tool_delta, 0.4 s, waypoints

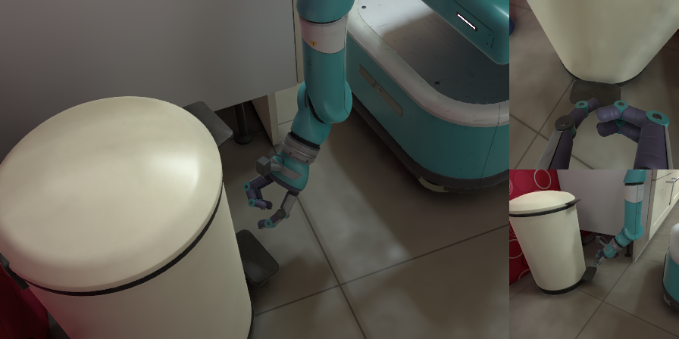R -71 849 571, -50 69 -52, -72 0 69, 0, tips 0 -1 122, 10 9 91, -10 9 91. Camera 962, -8 78 63, 100 10 0

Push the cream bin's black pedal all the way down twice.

R491499545t500500500i500500500m500500500
